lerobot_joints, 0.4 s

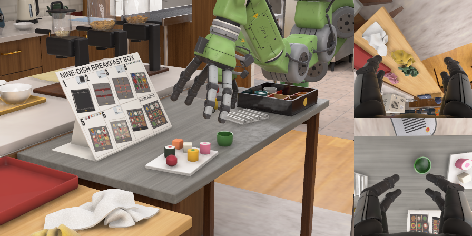R joints -20 -22 43 97 104 165 48, 380 -90 119, 0 -2 -100, 24 97 -2, 55, tips 19 -36 147, 18 35 147, -18 36 147, -18 -35 147. L joints 74 -10 79 66 127 154 2, 254 634 322, 27 26 -93, -69 72 0, 126, tips 18 74 147, 18 -74 147, -18 -74 147, -18 74 147. Torso joints 792. Base. Camera -78 1765 642, 30 -91 -28, -95 -32 0
{"right_j1.pos": -20.4, "right_j2.pos": -21.8, "right_j3.pos": 42.9, "right_j4.pos": 97.1, "right_j5.pos": 103.7, "right_j6.pos": 164.8, "right_j7.pos": 48.5, "right_grip.pos": 44, "right_thumb_x.pos": 18.9, "right_thumb_y.pos": -35.8, "right_thumb_z.pos": 146.5, "right_index_x.pos": 18.4, "right_index_y.pos": 35.2, "right_index_z.pos": 146.6, "right_middle_x.pos": -18.4, "right_middle_y.pos": 35.8, "right_middle_z.pos": 146.7, "right_ring_x.pos": -18.4, "right_ring_y.pos": -35.1, "right_ring_z.pos": 146.6, "left_j1.pos": 74.1, "left_j2.pos": -9.5, "left_j3.pos": 78.7, "left_j4.pos": 65.6, "left_j5.pos": 127.2, "left_j6.pos": 153.6, "left_j7.pos": 2.1, "left_grip.pos": 100, "left_thumb_x.pos": 18.4, "left_thumb_y.pos": 74.0, "left_thumb_z.pos": 146.6, "left_index_x.pos": 18.4, "left_index_y.pos": -74.1, "left_index_z.pos": 146.5, "left_middle_x.pos": -18.4, "left_middle_y.pos": -74.1, "left_middle_z.pos": 146.5, "left_ring_x.pos": -18.4, "left_ring_y.pos": 74.1, "left_ring_z.pos": 146.5, "t1.pos": 792.2, "forward.pos": 0.0, "left.pos": 0.0, "turn_left.pos": 0.0}

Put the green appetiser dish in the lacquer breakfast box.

{"right_j1.pos": -27.2, "right_j2.pos": -14.0, "right_j3.pos": 24.9, "right_j4.pos": 104.3, "right_j5.pos": 114.1, "right_j6.pos": 154.8, "right_j7.pos": 58.9, "right_grip.pos": 44, "right_thumb_x.pos": 18.9, "right_thumb_y.pos": -36.0, "right_thumb_z.pos": 146.6, "right_index_x.pos": 18.4, "right_index_y.pos": 35.6, "right_index_z.pos": 146.6, "right_middle_x.pos": -18.4, "right_middle_y.pos": 36.1, "right_middle_z.pos": 146.8, "right_ring_x.pos": -18.4, "right_ring_y.pos": -35.2, "right_ring_z.pos": 146.6, "left_j1.pos": 74.1, "left_j2.pos": -9.7, "left_j3.pos": 78.8, "left_j4.pos": 65.6, "left_j5.pos": 127.2, "left_j6.pos": 153.7, "left_j7.pos": 2.0, "left_grip.pos": 100, "left_thumb_x.pos": 18.4, "left_thumb_y.pos": 74.0, "left_thumb_z.pos": 146.6, "left_index_x.pos": 18.4, "left_index_y.pos": -74.1, "left_index_z.pos": 146.5, "left_middle_x.pos": -18.4, "left_middle_y.pos": -74.1, "left_middle_z.pos": 146.5, "left_ring_x.pos": -18.4, "left_ring_y.pos": 74.1, "left_ring_z.pos": 146.5, "t1.pos": 792.3, "forward.pos": 0.0, "left.pos": -0.1, "turn_left.pos": 0.0}
